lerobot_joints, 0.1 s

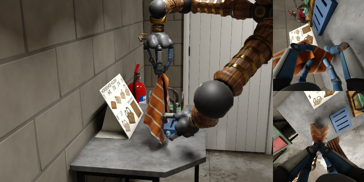R joints 33 96 -90 116 94 -87 -111, 574 -41 383, 0 0 -100, -97 -24 0, 3, tips 0 -6 182, 8 5 183, 0 16 179, -13 0 181. L joints 54 65 -143 123 139 40 -40, 506 -22 117, 58 -69 -42, -73 -23 -64, 58, tips 0 39 179, 38 0 179, 0 -39 179, -39 0 179. Torso joints 483. Base. Camera 364 1432 682, 20 -94 -26, -98 -20 -3
{"right_j1.pos": 32.5, "right_j2.pos": 95.8, "right_j3.pos": -90.4, "right_j4.pos": 115.9, "right_j5.pos": 94.5, "right_j6.pos": -87.2, "right_j7.pos": -110.8, "right_grip.pos": 1, "right_thumb_x.pos": 0.0, "right_thumb_y.pos": -6.3, "right_thumb_z.pos": 182.1, "right_index_x.pos": 8.2, "right_index_y.pos": 4.8, "right_index_z.pos": 182.9, "right_middle_x.pos": 0.1, "right_middle_y.pos": 16.1, "right_middle_z.pos": 179.0, "right_ring_x.pos": -12.5, "right_ring_y.pos": 0.3, "right_ring_z.pos": 181.3, "left_j1.pos": 54.0, "left_j2.pos": 65.2, "left_j3.pos": -142.8, "left_j4.pos": 123.2, "left_j5.pos": 138.8, "left_j6.pos": 39.5, "left_j7.pos": -40.1, "left_grip.pos": 30, "left_thumb_x.pos": 0.0, "left_thumb_y.pos": 38.6, "left_thumb_z.pos": 178.8, "left_index_x.pos": 38.4, "left_index_y.pos": 0.2, "left_index_z.pos": 179.0, "left_middle_x.pos": -0.2, "left_middle_y.pos": -38.7, "left_middle_z.pos": 178.7, "left_ring_x.pos": -38.9, "left_ring_y.pos": 0.0, "left_ring_z.pos": 178.7, "t1.pos": 482.8, "forward.pos": 0.0, "left.pos": 0.0, "turn_left.pos": 0.0}

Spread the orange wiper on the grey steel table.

{"right_j1.pos": 32.5, "right_j2.pos": 95.8, "right_j3.pos": -90.4, "right_j4.pos": 116.0, "right_j5.pos": 94.5, "right_j6.pos": -87.2, "right_j7.pos": -110.8, "right_grip.pos": 0, "right_thumb_x.pos": 0.0, "right_thumb_y.pos": 6.4, "right_thumb_z.pos": 176.3, "right_index_x.pos": -7.5, "right_index_y.pos": 0.4, "right_index_z.pos": 175.0, "right_middle_x.pos": 0.2, "right_middle_y.pos": 6.7, "right_middle_z.pos": 174.8, "right_ring_x.pos": 1.8, "right_ring_y.pos": 0.2, "right_ring_z.pos": 174.1, "left_j1.pos": 52.1, "left_j2.pos": 65.6, "left_j3.pos": -141.4, "left_j4.pos": 123.5, "left_j5.pos": 141.0, "left_j6.pos": 40.7, "left_j7.pos": -40.8, "left_grip.pos": 29, "left_thumb_x.pos": 0.0, "left_thumb_y.pos": 38.8, "left_thumb_z.pos": 179.3, "left_index_x.pos": 38.7, "left_index_y.pos": 0.2, "left_index_z.pos": 179.1, "left_middle_x.pos": -0.2, "left_middle_y.pos": -38.3, "left_middle_z.pos": 179.2, "left_ring_x.pos": -39.2, "left_ring_y.pos": 0.0, "left_ring_z.pos": 178.8, "t1.pos": 482.8, "forward.pos": -0.1, "left.pos": 0.1, "turn_left.pos": 0.0}
